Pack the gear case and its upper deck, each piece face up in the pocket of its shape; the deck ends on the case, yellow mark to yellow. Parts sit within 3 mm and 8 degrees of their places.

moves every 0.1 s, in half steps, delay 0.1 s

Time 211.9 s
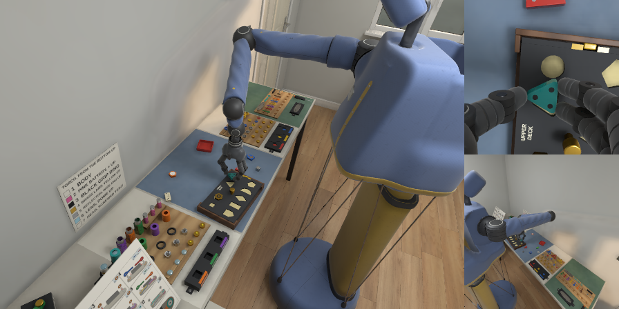C540 R526751513500600500588500452033t500472677i515527678m485527678e534623612

R499500474
hold
hold
hold
hold
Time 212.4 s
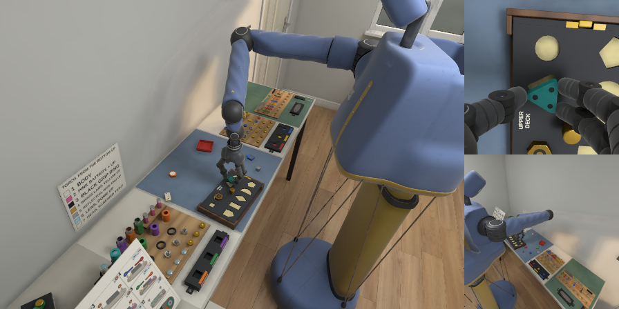C540 R525751508500600500587500450033t500472677i515527678m485527678e532622606

R499508496
R499518497500502500500
R501518498
R501512498
R503508499
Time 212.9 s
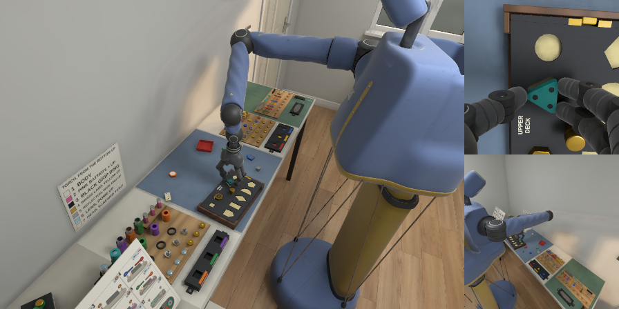C540 R525754508500600500586500450033t500472677i515527678m485527678e532624606

R503506499t500504499i500497499m500496499
Rt500501500i500499500m500499500
R501500496t500499500i500501500m500501500
Rt500498500i500502500m500503500
Rt500497500i500504500m500504500
